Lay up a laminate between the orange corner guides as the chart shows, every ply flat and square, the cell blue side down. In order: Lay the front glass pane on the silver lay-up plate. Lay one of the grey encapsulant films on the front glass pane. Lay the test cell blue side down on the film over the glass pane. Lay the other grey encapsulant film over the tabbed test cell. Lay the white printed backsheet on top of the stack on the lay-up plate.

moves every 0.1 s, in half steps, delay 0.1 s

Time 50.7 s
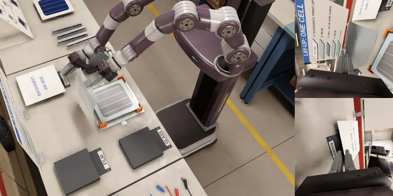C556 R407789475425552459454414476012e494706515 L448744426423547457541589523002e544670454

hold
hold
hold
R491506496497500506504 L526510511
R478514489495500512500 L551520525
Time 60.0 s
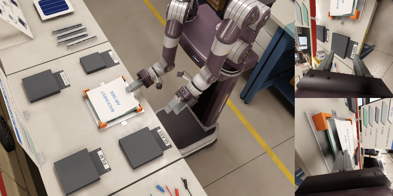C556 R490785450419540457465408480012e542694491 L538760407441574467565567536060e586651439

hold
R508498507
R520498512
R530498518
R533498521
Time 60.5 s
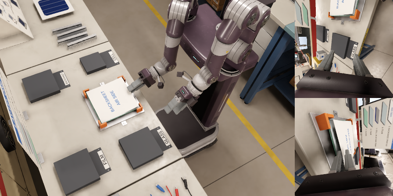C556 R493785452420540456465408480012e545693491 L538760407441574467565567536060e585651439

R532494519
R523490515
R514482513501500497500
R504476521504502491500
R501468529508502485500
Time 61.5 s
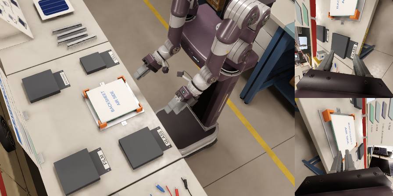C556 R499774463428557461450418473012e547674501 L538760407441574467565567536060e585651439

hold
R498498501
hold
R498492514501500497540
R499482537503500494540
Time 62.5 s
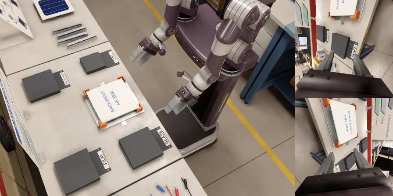C556 R497764482436568465440427468060e546660517 L538760407441574467565567536060e585651439

R497468564508500489500
R496482540506500495500
R497492520504502498500
hold
hold
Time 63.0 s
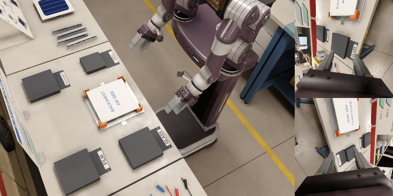C556 R497758494441574468435433465060e545649526 L538760407441574467565567536060e585651439

hold
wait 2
R499500498
Re460486462
Re461486464
hold
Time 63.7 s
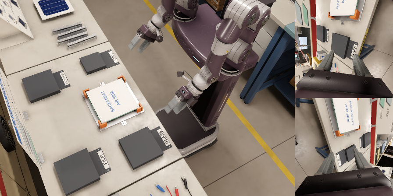C556 R497758494441574469435433465060e545649526 L538760407441574467565567536060e586651439

hold
hold
hold
hold
hold
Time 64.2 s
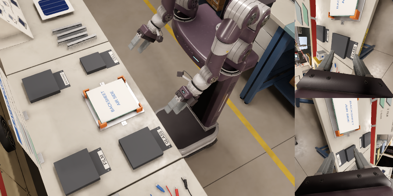C556 R497758494441574468435433465060e545649526 L538760407441574467565567536060e586651439

hold
hold
hold
hold
hold
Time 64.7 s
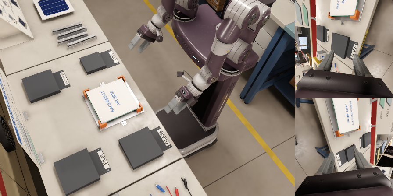C556 R497758494441574468435433465060e545649526 L538760407441574467565567536060e586651439

done
